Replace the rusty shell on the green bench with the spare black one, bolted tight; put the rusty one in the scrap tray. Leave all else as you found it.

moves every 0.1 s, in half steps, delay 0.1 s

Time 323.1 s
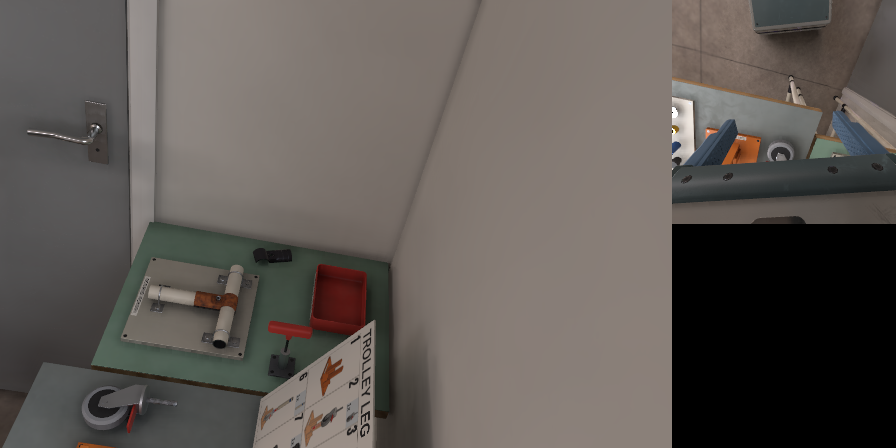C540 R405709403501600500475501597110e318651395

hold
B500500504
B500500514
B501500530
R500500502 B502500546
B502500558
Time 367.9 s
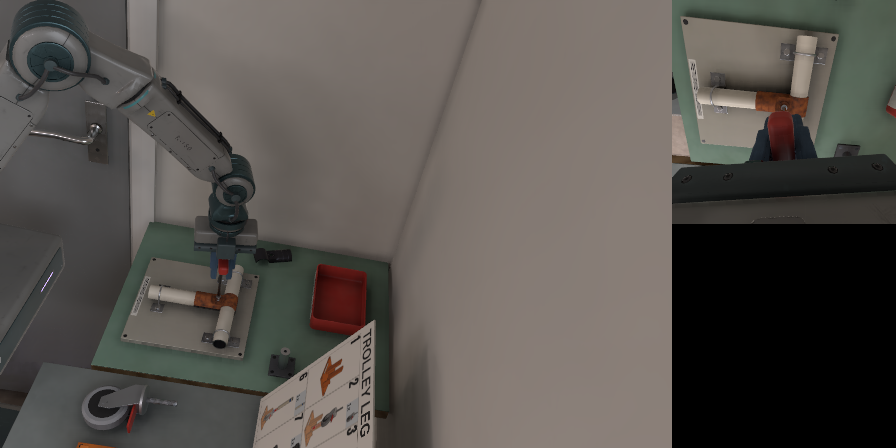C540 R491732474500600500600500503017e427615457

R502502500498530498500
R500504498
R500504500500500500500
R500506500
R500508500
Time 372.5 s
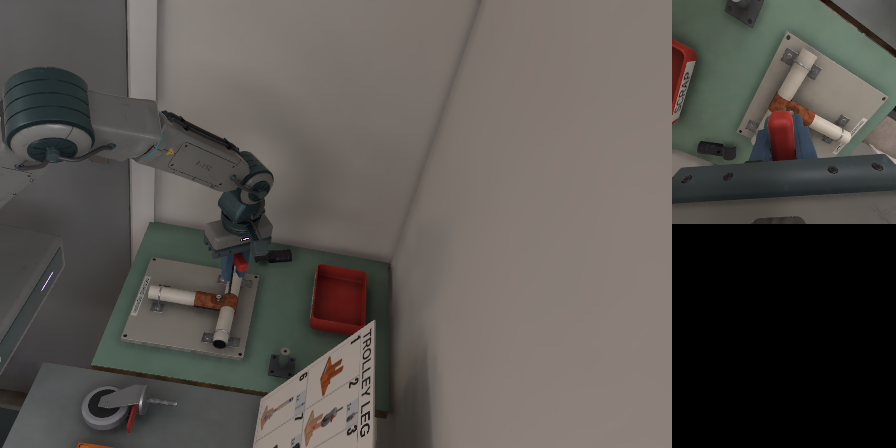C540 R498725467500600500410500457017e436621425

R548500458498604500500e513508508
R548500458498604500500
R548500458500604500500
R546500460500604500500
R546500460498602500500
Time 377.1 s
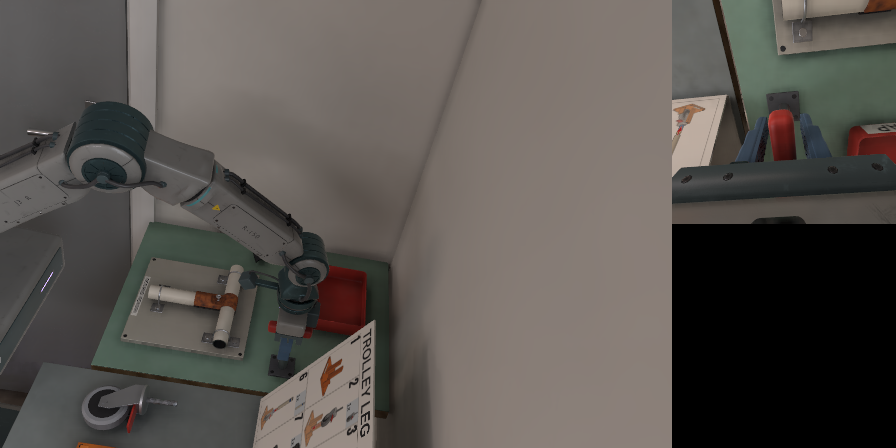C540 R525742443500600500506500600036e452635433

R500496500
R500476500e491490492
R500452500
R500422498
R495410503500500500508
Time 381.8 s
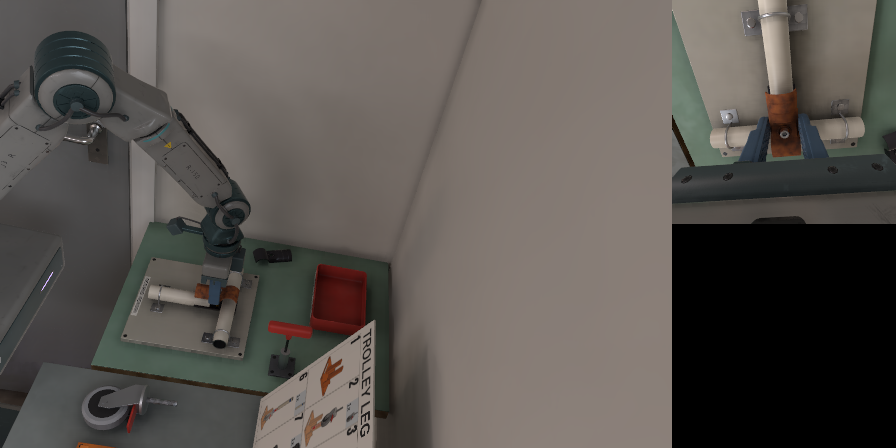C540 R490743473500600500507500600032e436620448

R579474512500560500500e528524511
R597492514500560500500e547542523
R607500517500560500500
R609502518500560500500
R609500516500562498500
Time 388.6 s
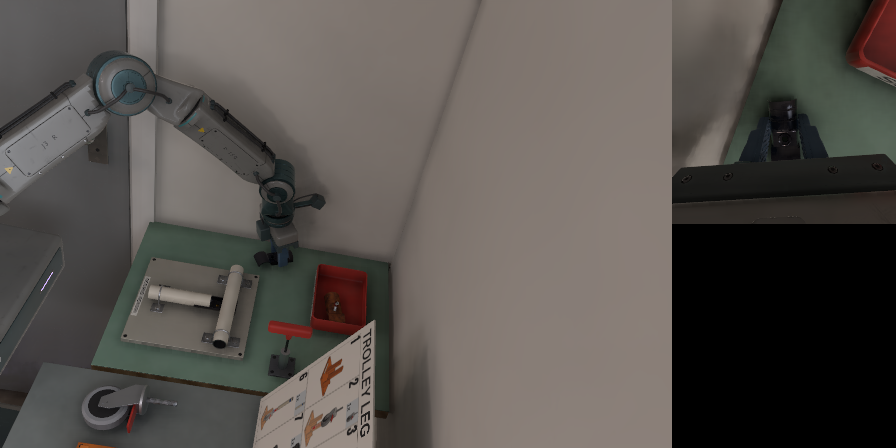C540 R520756517514598511543504410031e440649496

R500482500
R500458500
R498428498
R493416493500494500500
R484430479500462502500
R472456464500426502500
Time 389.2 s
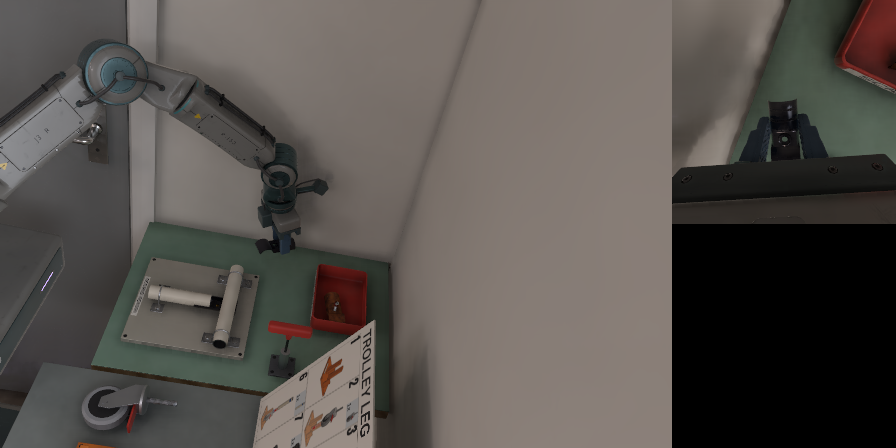C540 R519744517514598511544504410031e436642494

R464480451500402502500
R457492445502394502500
R455498443502390502500
R456500439502390500500
R454500439500390500500
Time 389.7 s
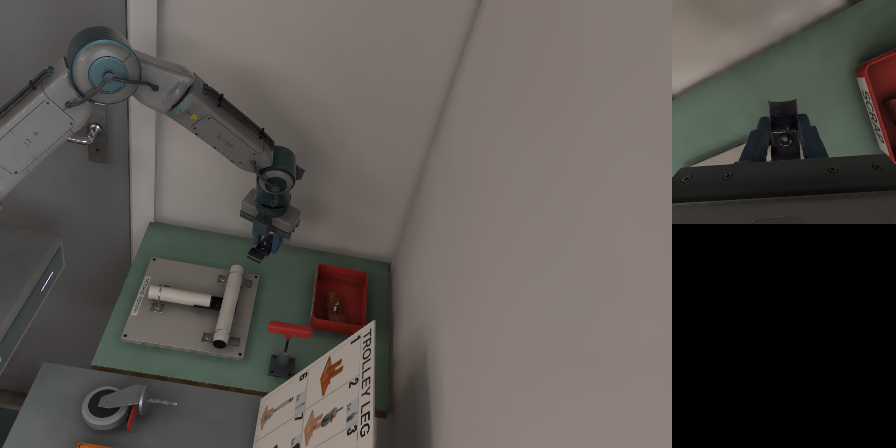C540 R510738505501598518595504471031e439631477

R455498437500390500500
R457498437500388502500
R457498435500388502500
R457500437500390502500
R459500438500392500500
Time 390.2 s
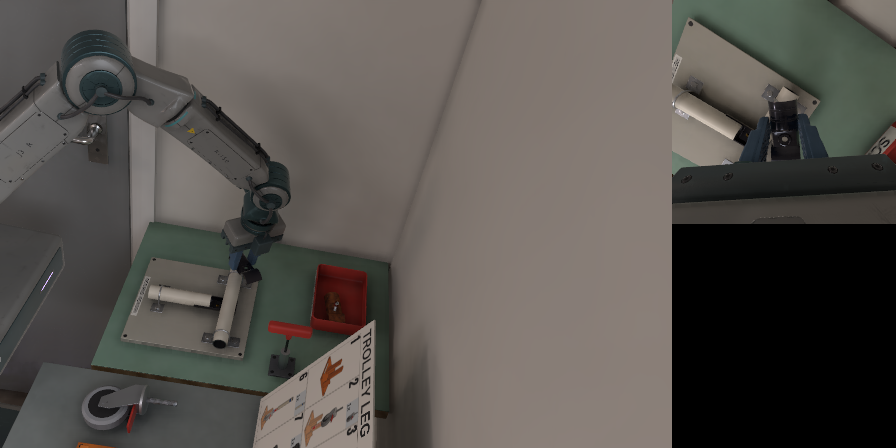C540 R499738488486598511577504563031e440627463

R464504443500396500500
R471510450500408500500
R481522468500444502500
R489532482500478502500
R495526495
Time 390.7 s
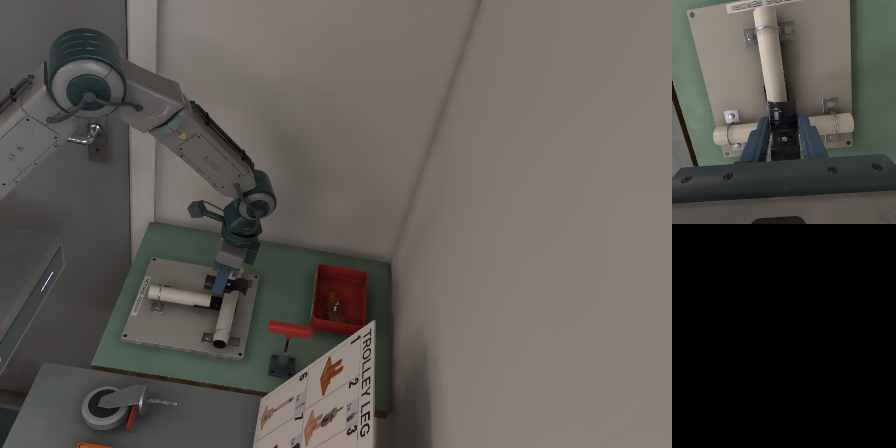C540 R490740475483598497508504600031e439624456

hold
R500500500
hold
hold
hold
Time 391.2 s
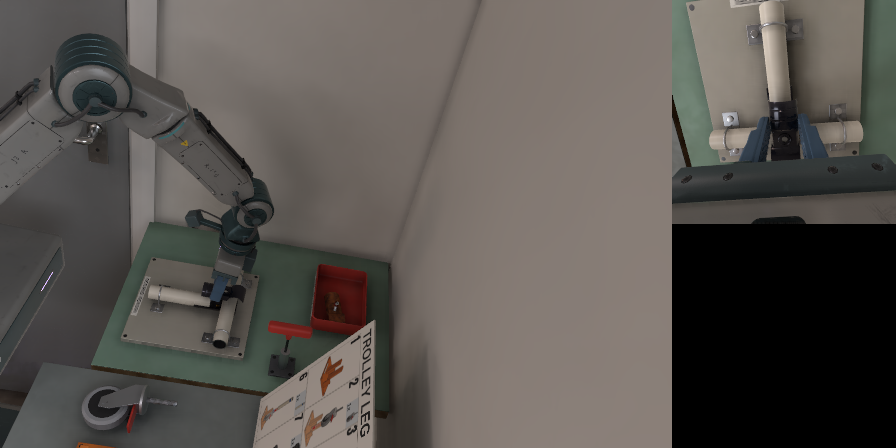C540 R490744474482598497506504600031e441625457

R489506496
R479514494
R481522494
R491524496
R498522500
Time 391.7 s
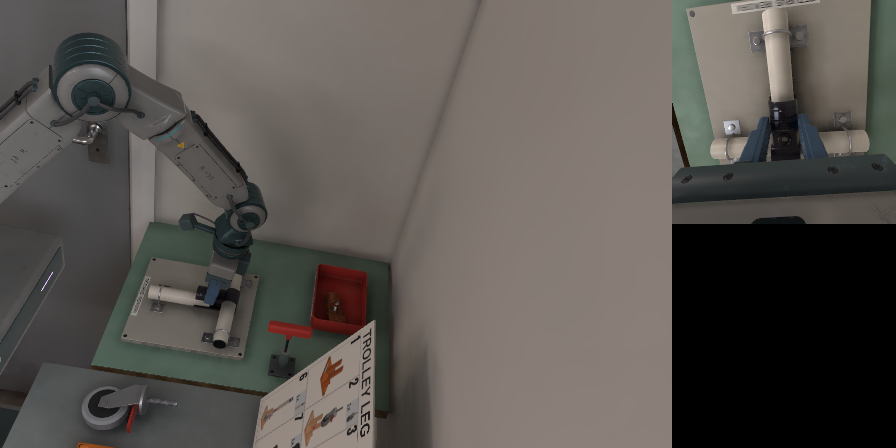C540 R487747473482598497506504600031e441625457

R500516500
R500508500
hold
hold
R500502500500500500512
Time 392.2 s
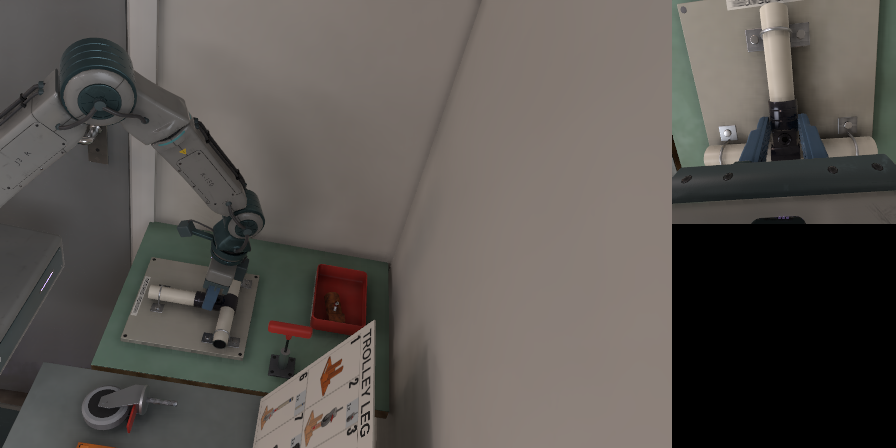C540 R487750473482598497506504600031e442626457

hold
hold
hold
R500488500
R500470500
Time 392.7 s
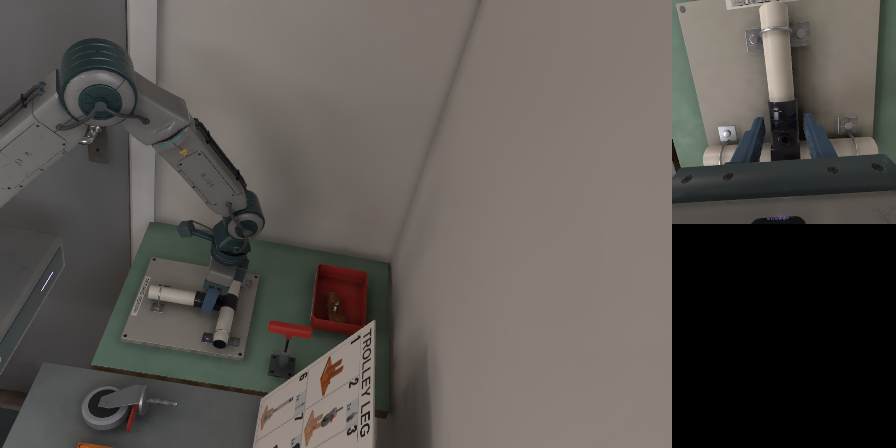C540 R487750473482598497506504600043e442626457

R514456501500500498482
R538452503501500494500
R570462509501500492500
R592480511501500492500
R605498513501498494500
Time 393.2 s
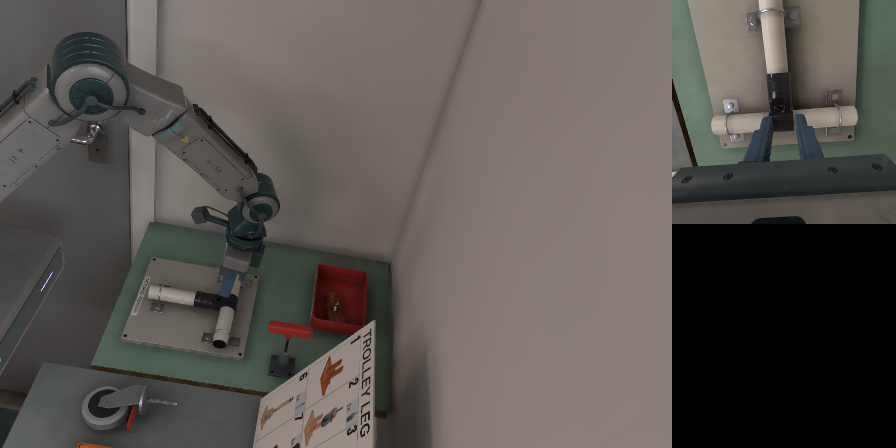C540 R496740475486599498506503600025e440624456

R610504512501498492500
R609502514501500492500
R609500514502500490500
R609502514502500490500
R610502512502500490500
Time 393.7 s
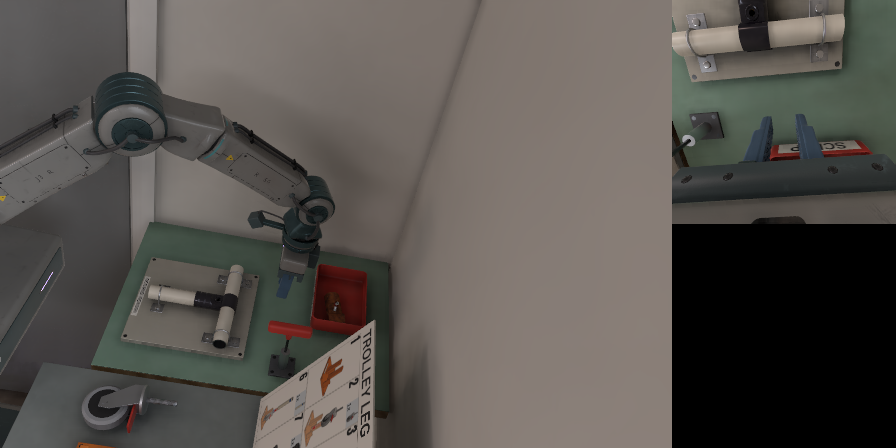C540 R524740478493600499505502600025e453638458

R608502512502500490500
R605502513502500490500
R584508509501500492500
R552520505
R522522502
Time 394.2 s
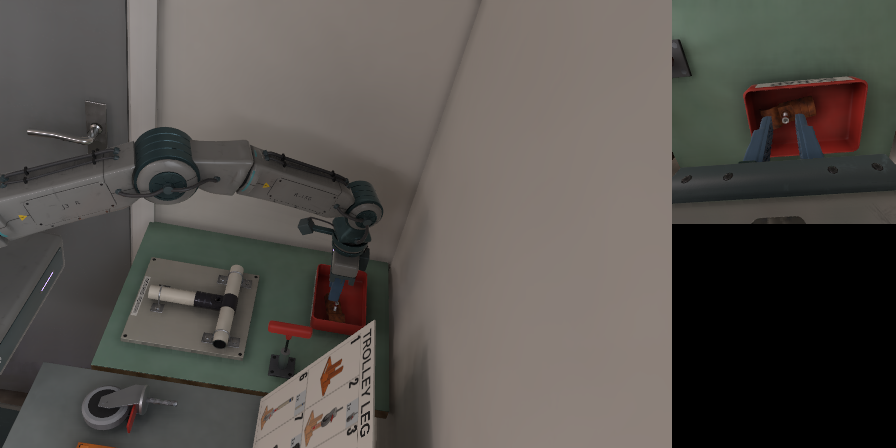C540 R549742481499600500506500600025e466664460

R506514501500500498500
hold
hold
hold
R502514498500500500494
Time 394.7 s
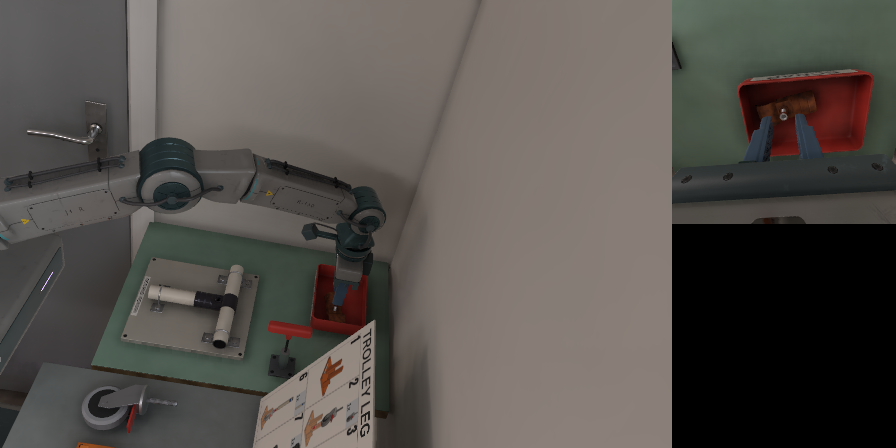C540 R550743481500600500506500600025e467666460

R502526498
R500532498
R498524500
R498514500
hold
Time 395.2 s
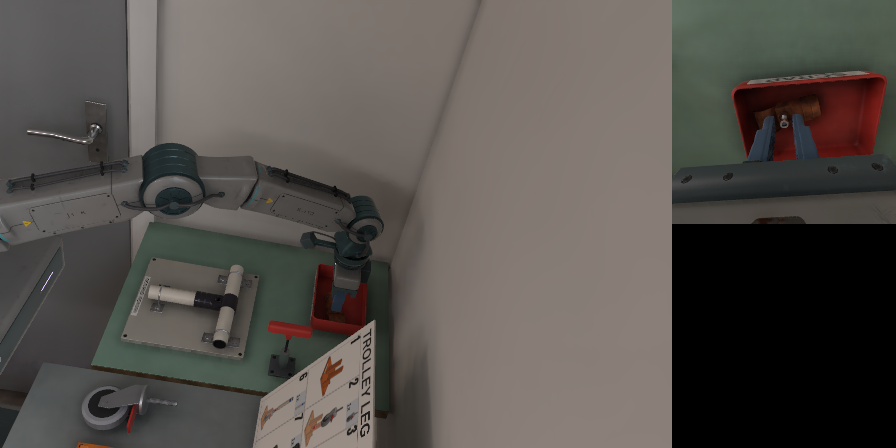C540 R550749481500600500506500600019e468668460

hold
R500498500500500498480
hold
R500500500500500500500
hold
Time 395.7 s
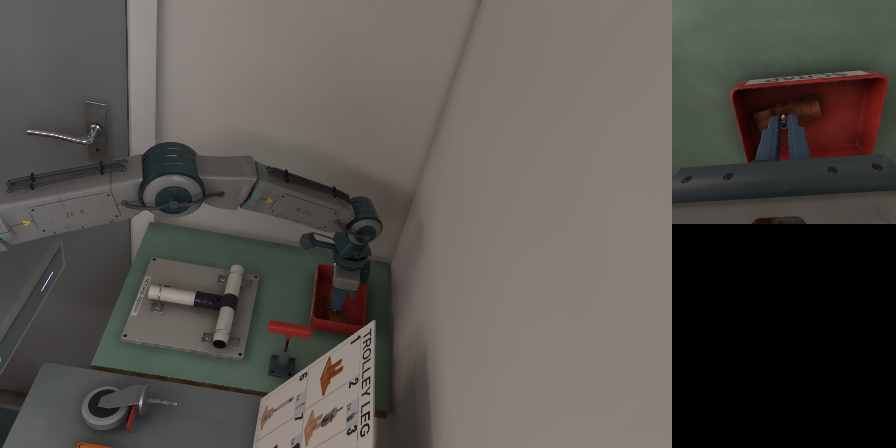C540 R550749481501600500506500600008e468668460

hold
hold
R500486500
R500470500
R500452500
R494444499
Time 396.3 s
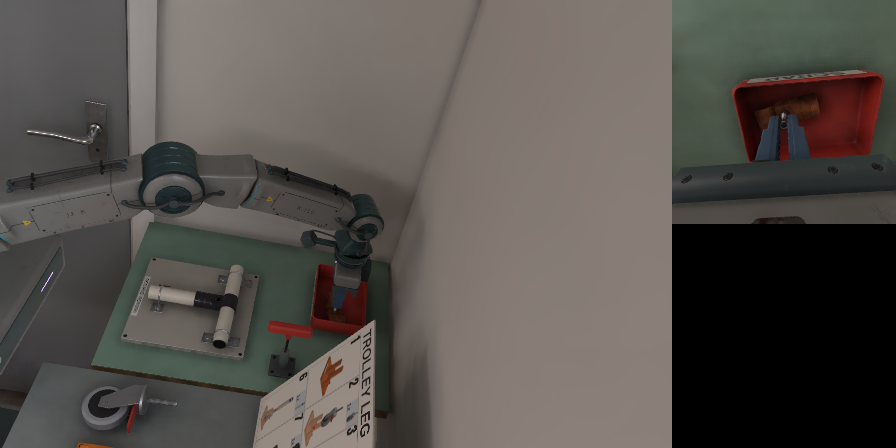C540 R551747481500600500506500600008e467667460

R465442494
R429450489
R399468486
R385488485
R379498484
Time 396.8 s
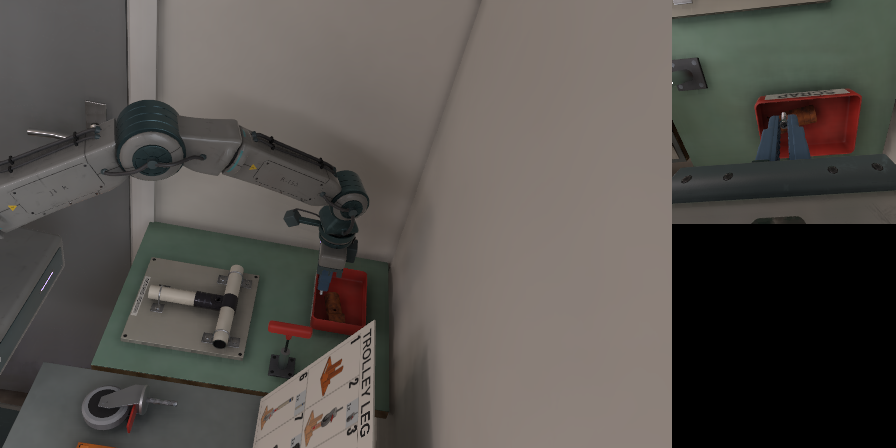C540 R535735479501600500506500600008e454640458

R377498484
R379498484
R381500484
R383500485
R393502487
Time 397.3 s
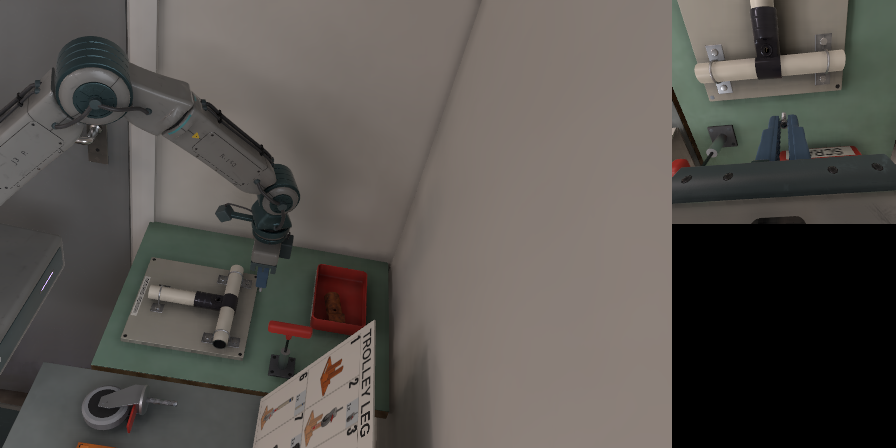C540 R505735475501600500506500600008e436621455

R426516491
R463528493
R486524497
R496510499
hold
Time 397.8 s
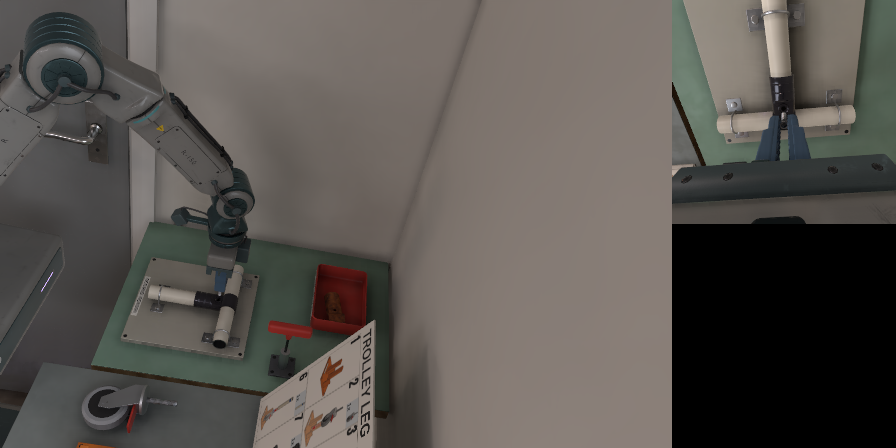C540 R491739473500600500505500600008e432618454

hold
hold
hold
R500506498
R500514498
R500516498
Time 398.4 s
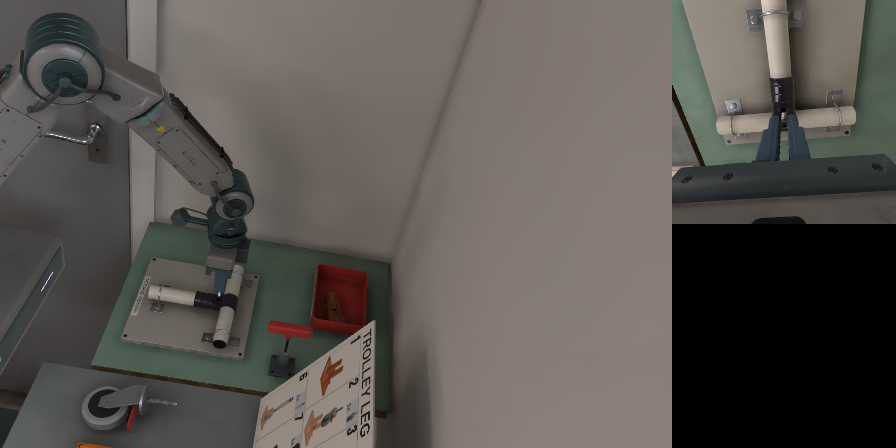C540 R491740473500600500505500600008e433619454

R500512500
R500510500
R500508500
R500506500
R500502500
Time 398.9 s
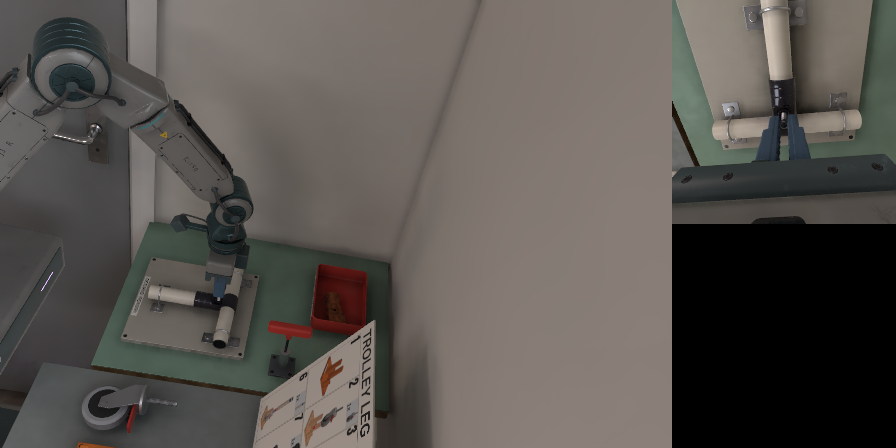C540 R492743473500600500505500600008e434620455

hold
hold
R500512500
R500526500
R500528500
R500518500
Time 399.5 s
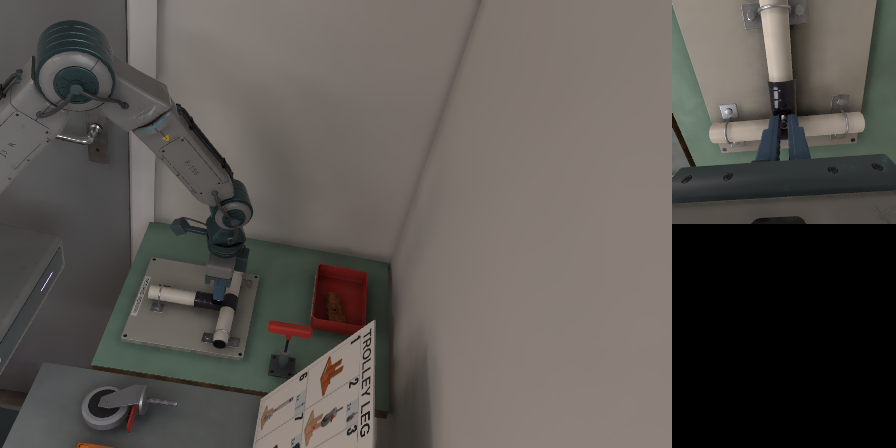C540 R492745473500600500505500600008e436621455

hold
hold
R500500500
hold
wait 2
R500500500500500500516
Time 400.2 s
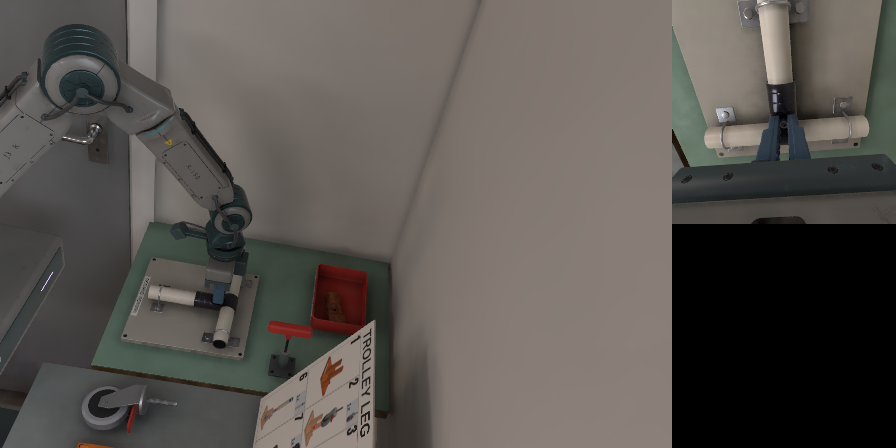C540 R491747473500600500505500600008e437622456

hold
hold
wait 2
R500484498
R502464498500500500522
R512440490
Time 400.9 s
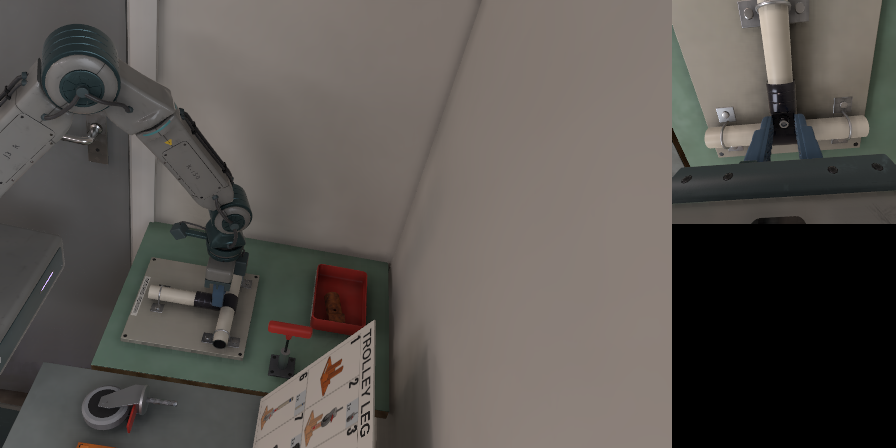C540 R492746473500600500505500600024e436621456

R524426478
R541424463
R555430453
R565440447
R567448443
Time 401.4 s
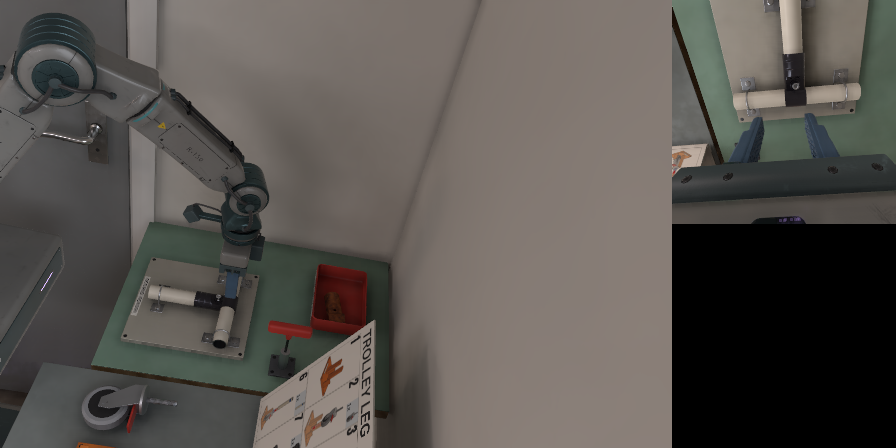C540 R499729466500600500505500600046e431617450

R572462438
R575478434
R575492434
R572498438
R555508453
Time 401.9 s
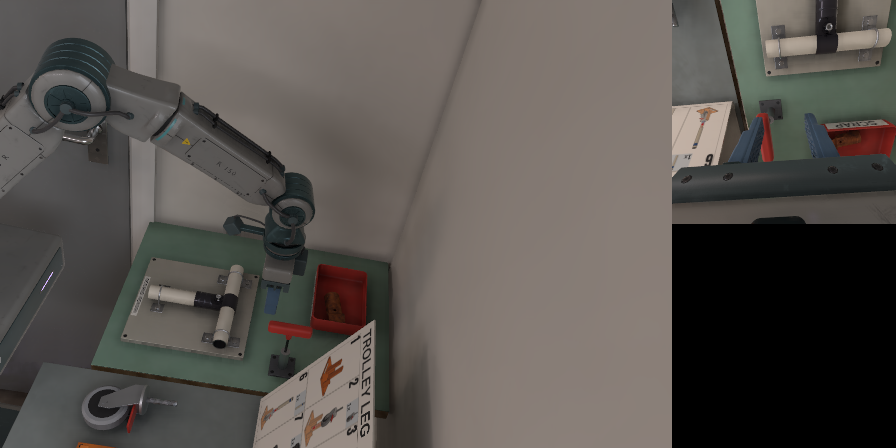C540 R517720450500600500505500600046e439622444

R534518470
R515516486
hold
hold
hold
